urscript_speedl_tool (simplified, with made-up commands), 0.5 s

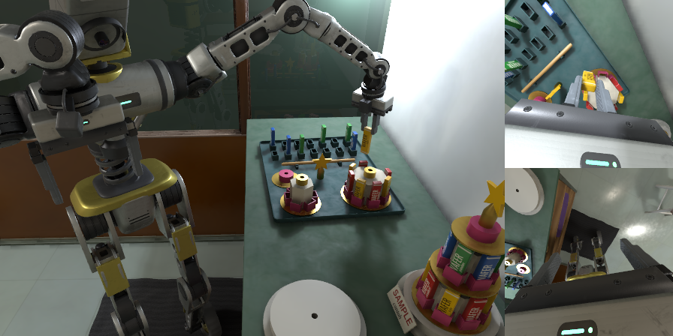R -244 305 438, 0 100 0, -82 0 -57, 110. L 359 508 990, 10 99 10, 67 1 -75, 26. Base. Camera 1525, -1 55 84, 100 2 0

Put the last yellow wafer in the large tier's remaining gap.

right: speedl(in_tool([0.000, 0.000, 0.000, 0.00, 0.00, 0.00]), a=5)
right: rq_move(0)
left: speedl(in_tool([-0.019, 0.107, -0.012, 0.03, -0.01, -0.23]), a=5)
left: rq_move(200)
set_base([0.000, 0.000, 0.000])
